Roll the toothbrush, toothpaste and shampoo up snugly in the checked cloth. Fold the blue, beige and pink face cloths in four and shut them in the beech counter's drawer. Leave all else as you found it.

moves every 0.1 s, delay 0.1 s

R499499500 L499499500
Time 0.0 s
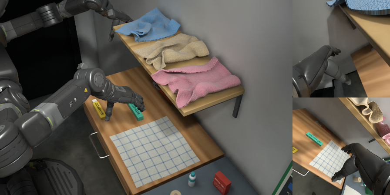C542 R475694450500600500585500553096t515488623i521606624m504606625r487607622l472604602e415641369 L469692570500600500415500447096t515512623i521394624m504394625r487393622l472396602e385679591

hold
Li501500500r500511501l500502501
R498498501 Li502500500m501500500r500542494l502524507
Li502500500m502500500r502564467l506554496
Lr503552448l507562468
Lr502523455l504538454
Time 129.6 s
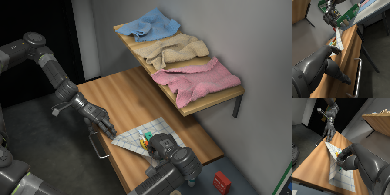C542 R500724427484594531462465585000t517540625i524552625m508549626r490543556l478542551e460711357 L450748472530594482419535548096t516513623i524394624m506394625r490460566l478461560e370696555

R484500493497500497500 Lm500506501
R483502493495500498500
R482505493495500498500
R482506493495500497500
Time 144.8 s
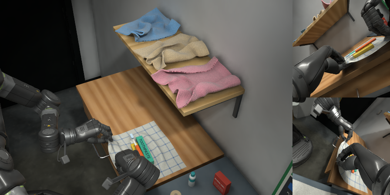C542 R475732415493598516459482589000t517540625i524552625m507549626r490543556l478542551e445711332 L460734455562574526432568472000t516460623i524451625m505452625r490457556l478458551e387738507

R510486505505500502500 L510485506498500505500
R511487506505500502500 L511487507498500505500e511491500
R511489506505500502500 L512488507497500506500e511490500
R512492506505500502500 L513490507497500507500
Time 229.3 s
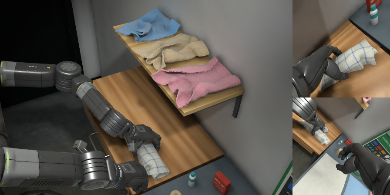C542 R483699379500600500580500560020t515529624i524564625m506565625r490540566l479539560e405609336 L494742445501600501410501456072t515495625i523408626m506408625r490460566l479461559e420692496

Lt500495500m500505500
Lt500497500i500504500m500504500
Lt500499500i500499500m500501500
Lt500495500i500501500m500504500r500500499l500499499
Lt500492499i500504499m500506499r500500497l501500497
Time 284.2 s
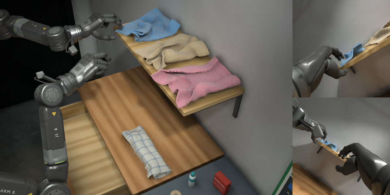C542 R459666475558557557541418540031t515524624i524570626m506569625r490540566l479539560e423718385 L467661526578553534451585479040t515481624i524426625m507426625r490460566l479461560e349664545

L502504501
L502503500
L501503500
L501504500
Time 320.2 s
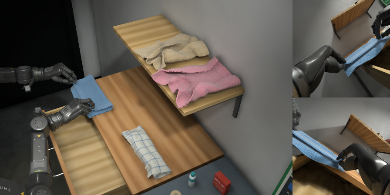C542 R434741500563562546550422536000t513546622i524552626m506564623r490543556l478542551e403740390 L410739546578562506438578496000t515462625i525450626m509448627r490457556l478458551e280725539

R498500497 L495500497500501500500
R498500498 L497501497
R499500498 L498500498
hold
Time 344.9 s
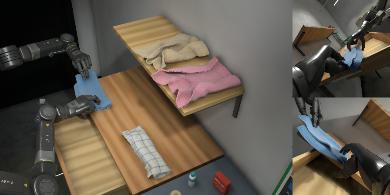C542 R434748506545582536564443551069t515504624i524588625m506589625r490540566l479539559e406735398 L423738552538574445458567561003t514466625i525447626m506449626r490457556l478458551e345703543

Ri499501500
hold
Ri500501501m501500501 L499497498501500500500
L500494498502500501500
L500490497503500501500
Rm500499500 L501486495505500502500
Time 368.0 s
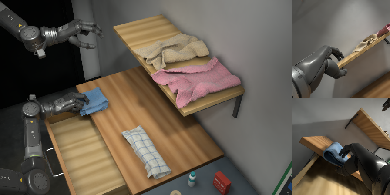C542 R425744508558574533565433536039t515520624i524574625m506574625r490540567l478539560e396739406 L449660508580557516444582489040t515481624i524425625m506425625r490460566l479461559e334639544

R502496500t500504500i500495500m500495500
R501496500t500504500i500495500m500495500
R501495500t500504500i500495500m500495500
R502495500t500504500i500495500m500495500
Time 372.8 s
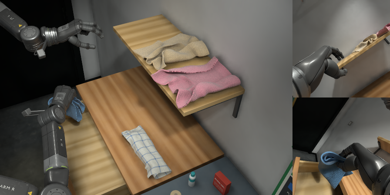C542 R413723497502581558503442581006t519535625i524556627m507555627r490543556l478542551e427710373 L449660508580557516444582489040t515481624i524425625m506425625r490460566l479461559e334639544

R497512497499487501500
R496515498499487500500
R495516500499488500500
R500513499500492500500e507424530
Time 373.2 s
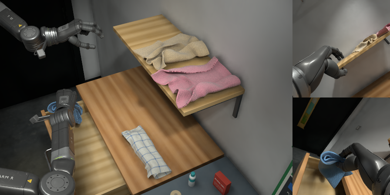C542 R411729496491582556487443581006t519535625i524556627m507555627r490543556l478542551e433692374 L449660508580557516444582489040t515481624i524425625m506425625r490460566l479461559e334639544

R504512497499494500500e499441531
R501514496499493500500e496462528
R499514497499492500500
R498514498499492500500
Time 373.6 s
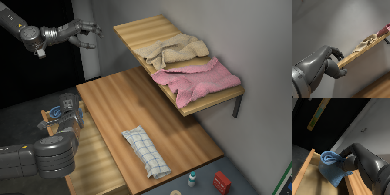C542 R412734496485582555478443579006t520535625i524556627m507555627r490543556l478542551e434668386 L449659508580557516444582489040t515481624i524425625m506425625r490460566l479461559e334639544

R498509499499494500500
R498505499499497500500
Re500503501
hold
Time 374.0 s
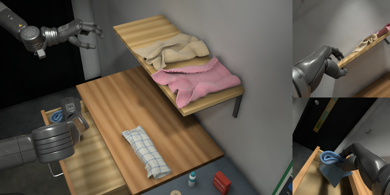C542 R412739495480583552472444578006t520535625i524556627m507555626r490543556l478542551e433664392 L449660508580557516444582489040t515481624i524425625m506425625r490460566l479461559e334639544

hold
hold
hold
hold
R499499500
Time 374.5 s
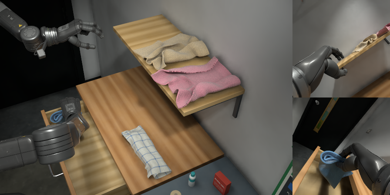C542 R411739495480583552472445578006t520535625i524556627m507555626r490543556l478542551e433665392 L449660508580557516444582489040t515481624i524425625m506425625r490460566l479461559e334639544

hold
hold
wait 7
R499499500502500500500
R499500501503500500500e502511497
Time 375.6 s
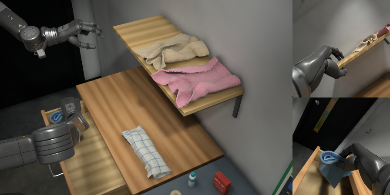C542 R411739495480583552472444578006t520535625i524556627m507555626r490543556l478542551e433665392 L449660508580557516444582489040t515481624i524425625m506425625r490460566l479461559e334639544

R499501502505499501500e503518494
R500501503507499502500
R499501503509500504500
R498501505511500504500
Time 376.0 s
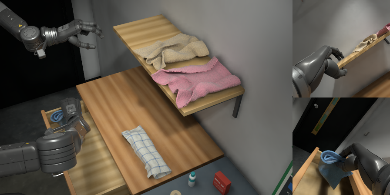C542 R411740497478578558472438573006t520535625i524556627m507555626r490543556l478542551e434672390 L449660508580557516444582489040t515481624i524425625m506425625r490460566l479461559e334639544

R499503505512500504500
R499503505512500504500
R498502505510500503500
R498501504508500502500m498487493
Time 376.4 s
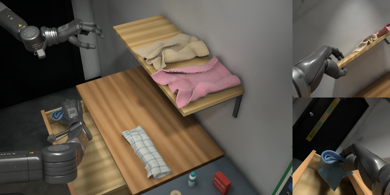C542 R411741500473566570477425562005t520535625i524556627m507555627r490543556l478542551e434683389 L449660508580557516444582489040t515481624i524425625m506425625r490460566l479461559e334639544

R499500503506500502500
R499500501504500501500
hold
hold
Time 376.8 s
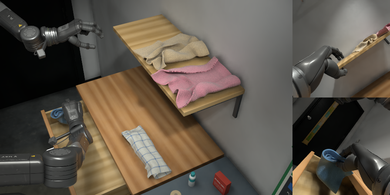C542 R410741501472560575478420556005t520535625i524556627m507555627r490543556l478542551e433689389 L449660508580557516444582489040t515481624i524425625m506425625r490460566l479461559e334639544

hold
hold
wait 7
R499501500
R499503500500500500500
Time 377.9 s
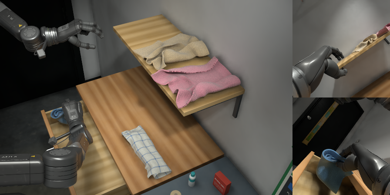C542 R410741501472560575478420556005t520535625i524556627m507555627r490543556l478542551e433689389 L449660508580557516444582489040t515481624i524425625m506425625r490460566l479461559e334639544

R498506501498501500500
R498508501497501500500
R499510499497500499500
R500511497497500499500
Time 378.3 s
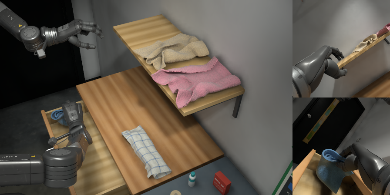C542 R410745502473563573478422559005t520535625i524556627m507555627r490543556l478542551e433690390 L449660508580557516444582489040t515481624i524425625m506425625r490460566l479461559e334639544

R503509493497500499500
R505507488497500499500
R506503486497500499500
R506500486498500499500e502491494
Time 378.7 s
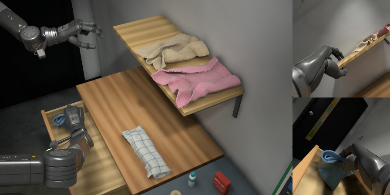C542 R412749498474567570477425563006t520535625i524556627m507555627r490543556l478542551e433690389 L449660508580557516444582489040t515481624i524425625m506425625r490460566l479461559e334639544

R506499486498500499500
R506499486
R505500487499500499500
R505499489
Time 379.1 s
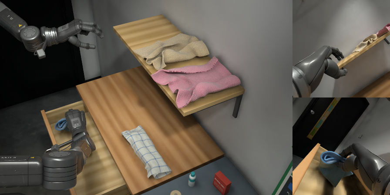C542 R415749493475569568477427564006t520535625i524556627m507555627r490543556l478542551e434687386 L449660508580557516444582489040t515481624i524425625m506425625r490460566l479461559e334639544

R503498492
R502499495
R501499497
hold
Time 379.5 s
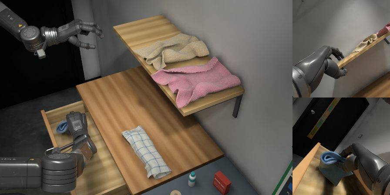C542 R416749490475569568476428565006t520535625i524556627m507555627r490543556l478542551e434686383 L449660508580557516444582489040t515481624i524425625m506425625r490460566l479461559e334639544

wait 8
R499499498
R500499496499500500500
R502500493e500502494
R503501491499499500500e500503492
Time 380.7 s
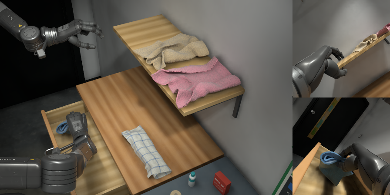C542 R416749489475569568476428565006t520535625i524556627m507555627r490543556l478542551e434685382 L449660508580557516444582489040t515481624i524425625m506425625r490460566l479461559e334639544

R504502489499499499500
R504502488499500499500
R504504487498500499500
R504505487
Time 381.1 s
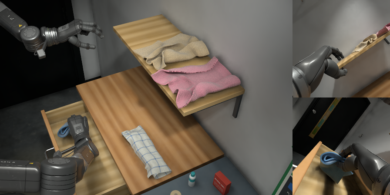C542 R418750485475571566475429566006t520535625i524556627m507555627r490543556l478542551e434686379 L449660508580557516444582489040t515481624i524425625m506425625r490460566l479461559e334639544

R503504489498500499500e500502492
R502504491e500504493
R502503494499500500500e500503496
R501501497499499500500e500501499
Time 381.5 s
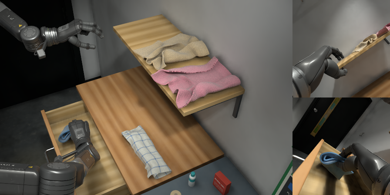C542 R420753480476573564475431568006t520535625i524556627m507555626r490543556l478542551e434686375 L449660508580557516444582489040t515481624i524425625m506425625r490460566l479461559e334639544

hold
R499499499
hold
hold
hold
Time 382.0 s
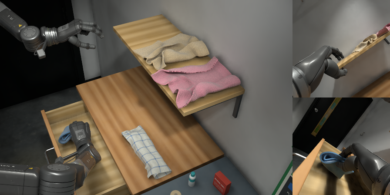C542 R420754479475573563474432569006t520535625i524556627m507555626r490543556l478542551e434686374 L449660508580557516444582489040t515481624i524425625m506425625r490460566l479461559e334639544

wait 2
R500500499
R501501498499501499500
R501502497
R502501497498500499500t498525490
R502502496498500499500
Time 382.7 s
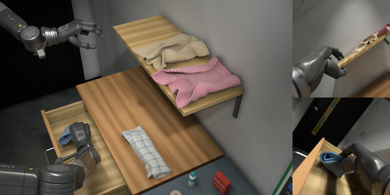C542 R421755478477574563474433570006t520535625i524556627m507555626r490543556l478542551e434686374 L449660508580557516444582489040t515481624i524425625m506425625r490460566l479461559e334639544

R501503497498500498500
R501505497498500499500
R501504498498500499500
R501503498497500499500
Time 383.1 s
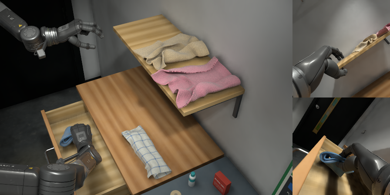C542 R422757477478577560473436572006t520535625i524556627m506555626r490543556l478542551e434686374 L449660508580557516444582489040t515481624i524425625m506425625r490460566l479461559e334639544

R501503499497500499500
R500504499498500499500
R500505500498500499500e499504500
R500505500498500499500
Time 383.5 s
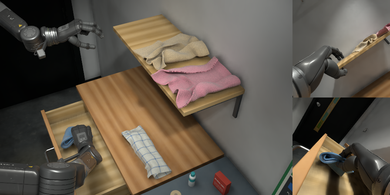C542 R422759477479579557472439574005t520535625i524556627m506554626r490543556l478542551e434685375 L449660508580557516444582489040t515481624i524425625m506425625r490460566l479461559e334639544

R501504500498500499500
R500504500498500499500
R500504501498500498500
R500504501497500498500
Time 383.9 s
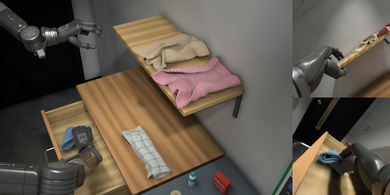C542 R423761477480581555472441576005t520535625i524556627m506554626r490543556l478542551e434686376 L449660508580557516444582489040t515481624i524425625m506425625r490460566l479461559e334639544

R500504502
R499502503
R497502504499500500500
R497501505498500499500
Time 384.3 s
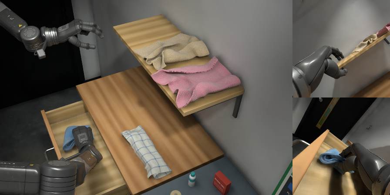C542 R423763478481583553471444577005t520534625i524555627m506554626r490543556l478542551e434686378 L449660508580557516444582489040t515481624i524425625m506425625r490460566l479461559e334639544

R497501505
R497501505
R497500505
R497499505
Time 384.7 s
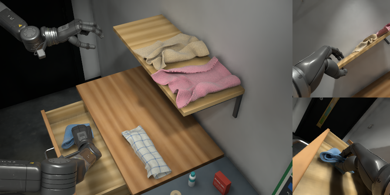C542 R422764480481584552470445578005t520534625i524555627m506554626r490543556l478542551e434686380 L449660508580557516444582489040t515481624i524425625m506425625r490460566l479461559e334639544

R497499505
R497499505
R497499505
R497500505
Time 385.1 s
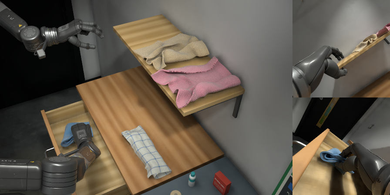C542 R421764483481584552470445578005t520534625i524555627m506554626r490543556l478542551e434687382 L449660508580557516444582489040t515481624i524425625m506425625r490460566l479461559e334639544

R497500505
R497499505
R497499504
R497499504
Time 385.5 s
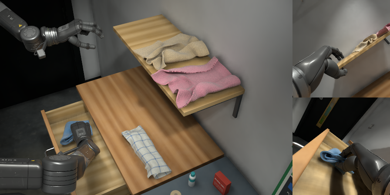C542 R420764485481584552470445578005t520534625i524555627m506554626r490543556l478542551e434688383 L449660508580557516444582489040t515481624i524425625m506425625r490460566l479461559e334639544

R497499505
R497499505
R497499505
R497499505
